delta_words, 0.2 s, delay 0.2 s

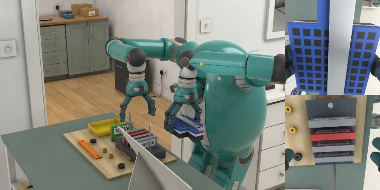R -23 628 1593, 1 100 1, 86 -1 51, 114, tips 0 -66 146, 12 65 147, -12 65 147. L 140 596 1408, -6 100 -2, 87 6 50, 95, tips 0 58 146, 12 -54 147, -12 -54 147. Base. Camera 797, 0 32 95, 100 0 0

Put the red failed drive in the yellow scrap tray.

R down 7 tipaway 0 close 1t500500499i500499500m500499500 L up 1 close 15t500487501i500509500m500510501
